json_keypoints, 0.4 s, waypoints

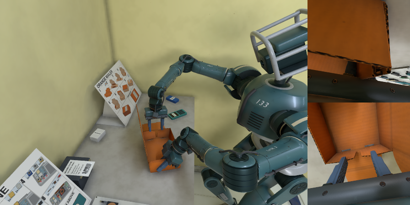R 517 -144 76, 1 6 -100, 100 9 2, 54. L 527 68 25, 62 5 -79, -8 100 -1, 10. Base. Camera 599 656 742, -8 -84 -53, -99 10 -2
{"right": {"points": [514.8, -151.4, 196.2, 479.9, -147.6, 75.7, 553.1, -140.7, 77.2]}, "left": {"points": [452.6, 62.6, 119.0, 525.4, 83.4, 24.6, 527.9, 53.1, 24.9]}, "base": [0.0, 0.0, 0.000]}

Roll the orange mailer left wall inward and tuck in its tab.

{"right": {"points": [515.6, -152.0, 185.4, 479.7, -148.8, 65.0, 553.7, -141.7, 66.1]}, "left": {"points": [450.8, 60.6, 114.1, 528.6, 82.9, 24.3, 531.3, 53.6, 24.1]}, "base": [0.0, -0.1, 0.000]}
